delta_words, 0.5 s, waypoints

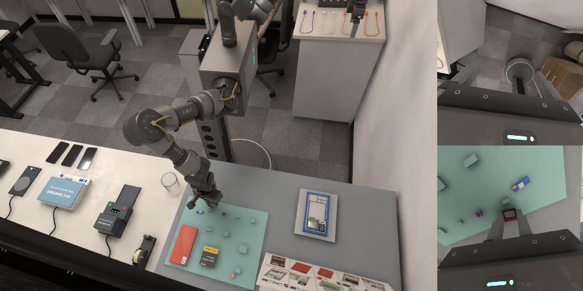R -185 1094 473, 0 100 0, -88 0 48, 27. L 518 826 1195, 0 100 0, -25 0 -97, 110. Base. Camera 1128, -11 81 57, 99 14 0

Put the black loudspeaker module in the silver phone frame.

R right 90 up 32 ccw 3 close 3 L right 1 B500500500
